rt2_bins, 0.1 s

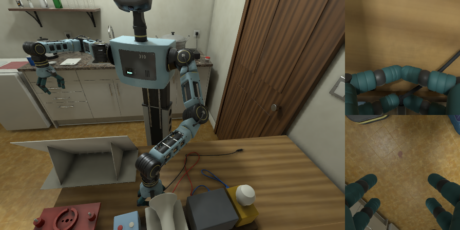R 235 -502 260, 0 -1 -100, 98 -22 0, 64, tips 19 -40 131, 19 40 131, -19 40 131, -19 -39 131. L 557 238 24, 7 4 -100, -51 86 0, 0, tips 19 5 111, 19 -7 112, -19 -11 109, -19 9 109. Base. Camera 815 388 697, -76 -22 -61, -29 96 2

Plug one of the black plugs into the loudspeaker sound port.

0 128 128 128 128 128 128 109 128 128 128 128 128 128 128 128 128 128 128 128 128 128 128 128 128 128 254 128 127 126 128 130 126 128 130 126 128 126 126 128 128 128
